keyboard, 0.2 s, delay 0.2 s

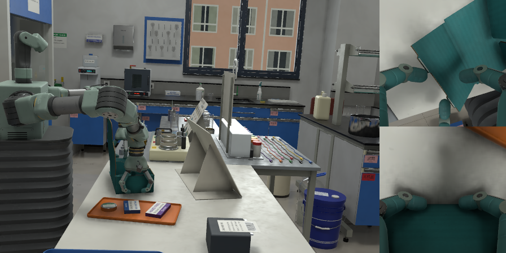R -193 534 1470, 0 100 -5, -97 2 23, 50, tips 0 -33 133, 29 17 135, -28 16 133. L -294 488 1803, 3 99 -11, 28 -12 -95, 51, tips 0 34 135, 30 -14 133, -31 -14 133. Base. Camera 1389, 1 17 98, 100 -5 0

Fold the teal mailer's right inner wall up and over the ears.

R> z14 thumb 0 -1 0 L> d2 r6 s6 x15 index 0 -1 1 middle 1 -1 0
